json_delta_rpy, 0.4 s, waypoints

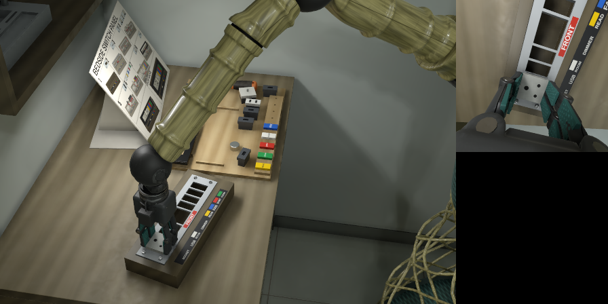R 882 -218 851, 0 -1 -100, -71 70 -1, 46. Base. Camera 1052 649 1868, -28 -70 -65, -93 36 0

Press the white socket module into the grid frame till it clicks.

{"arm": {"position": {"x": 0.6, "y": -0.2, "z": 1.6}, "rotation": {"roll": 0.2, "pitch": 0.0, "yaw": 0.0}, "grip": 0.33}}
